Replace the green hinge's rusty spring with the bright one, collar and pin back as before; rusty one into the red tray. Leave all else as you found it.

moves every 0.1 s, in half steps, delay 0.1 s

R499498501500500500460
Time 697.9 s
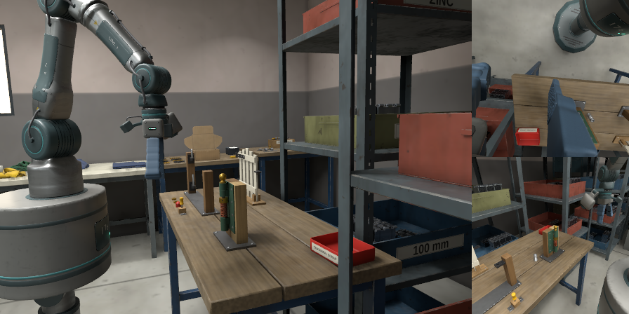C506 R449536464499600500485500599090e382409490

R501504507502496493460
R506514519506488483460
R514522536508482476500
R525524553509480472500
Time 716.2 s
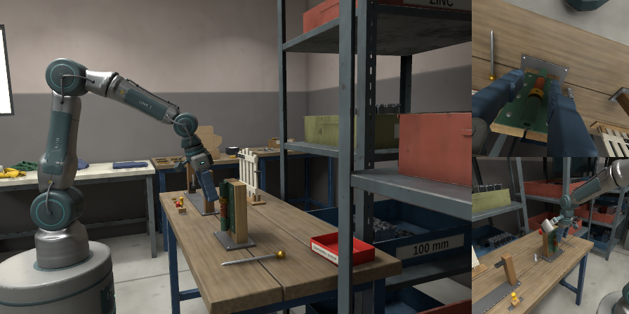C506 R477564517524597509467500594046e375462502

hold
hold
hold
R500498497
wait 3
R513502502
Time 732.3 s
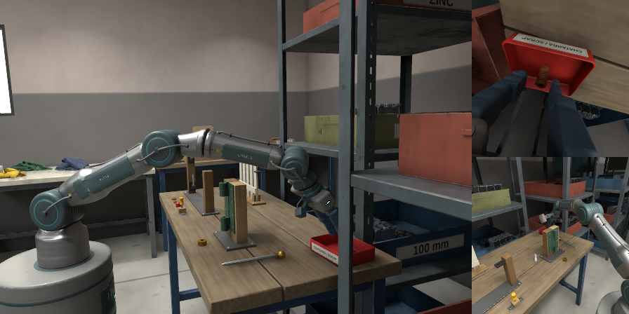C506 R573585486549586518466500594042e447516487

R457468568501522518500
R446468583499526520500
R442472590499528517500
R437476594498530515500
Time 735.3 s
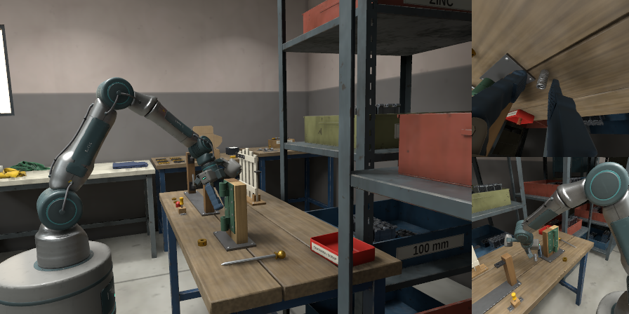C506 R489583559539589476551500586042e398473528

hold
hold
hold
R509512492
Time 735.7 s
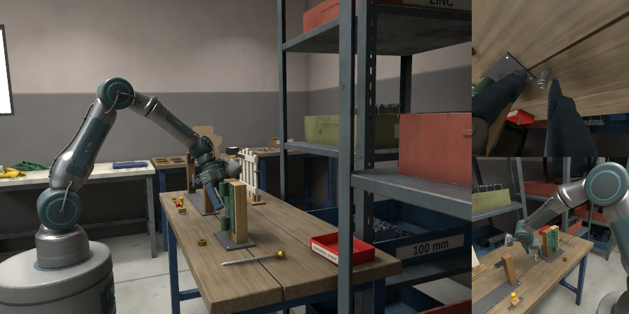C506 R489583558539589476551500586042e399473528

R516526485
R522538482
R519540485
R515540486
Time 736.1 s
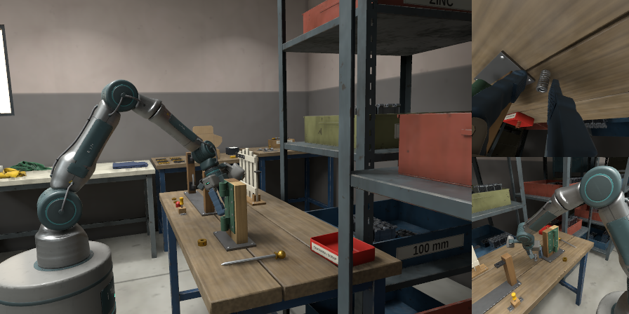C506 R492588556539589476551500586042e402475529

R510538485
R509532486
R506528489
R502516493
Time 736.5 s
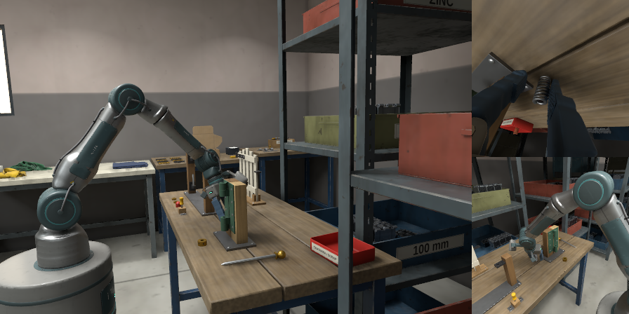C506 R496597554539589476551500586042e407478530

hold
hold
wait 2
R500498497500500500460
R500498497500500500460
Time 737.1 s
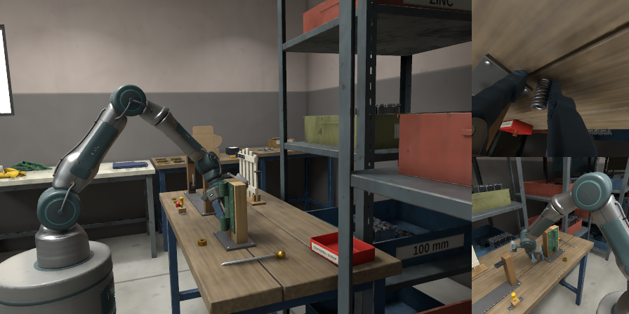C506 R496598553539589476551500586042e408479530

R499498499500500500460
R499496499500500500464
hold
hold
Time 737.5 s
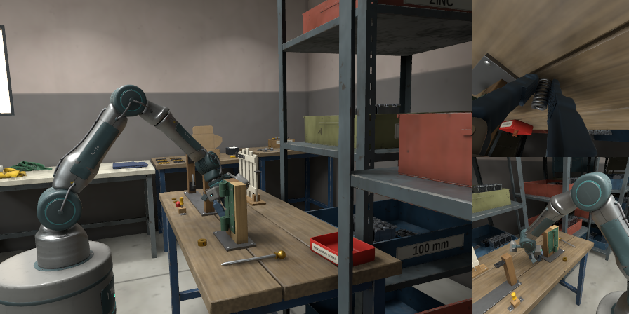C506 R496599553539589476551500586022e408479530

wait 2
R496482498500498503500
R494468497501494504500
R482462492502486511500
R468468483504478516500
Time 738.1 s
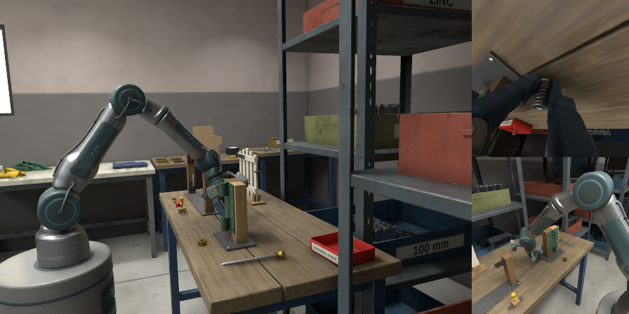C506 R496596553538590477550501587022e407478529

R449474471504472516500
R436474461505470514500
R434474452505472512500
R440474450507472510500
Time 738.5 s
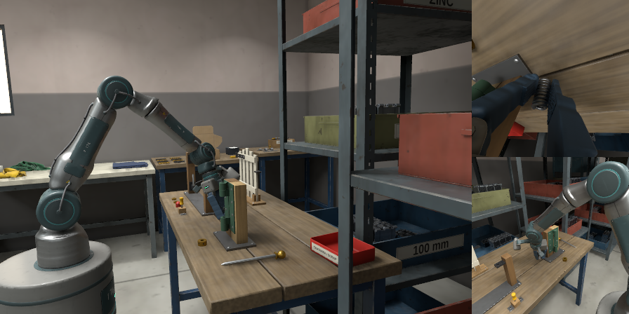C506 R487590548532594486533503594022e399472522

R449478449507472507500
R459478448505474506500
R471480451504474502500
R478480455504476499500
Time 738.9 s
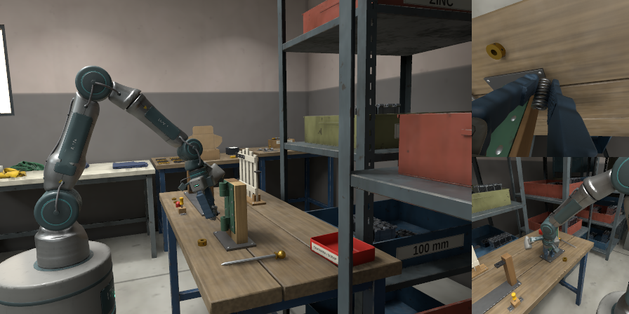C506 R476586538529596497514499599022e387466512

R486480458503476497500
R492480459502476496500
R496482460502478493500
R500482462502478493500
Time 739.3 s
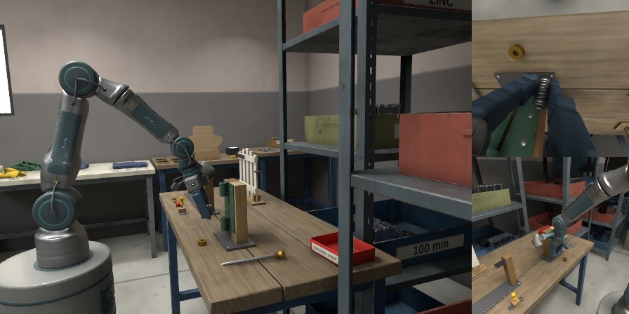C506 R473582530531595505497496600022e380463506

R504482463500478492500
R510482464500478489500
R513480464498480486500
R515480464498480486500
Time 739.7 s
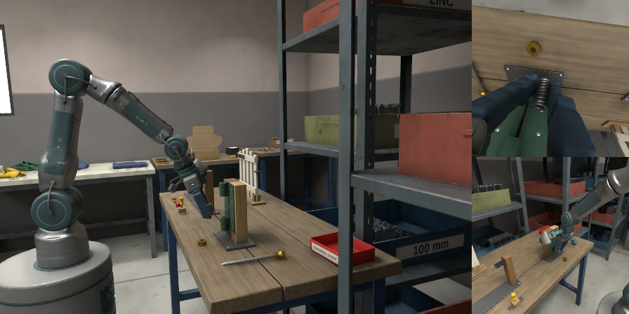C506 R474579522535593511481495598022e376462503

R515484467496482487500
R515486472495486488500
R508490485496492493500
hold
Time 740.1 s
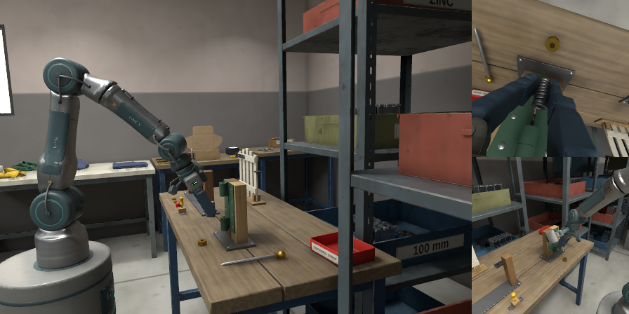C506 R478576516542590515468499595022e374462501

hold
hold
R499498499501498499500
hold
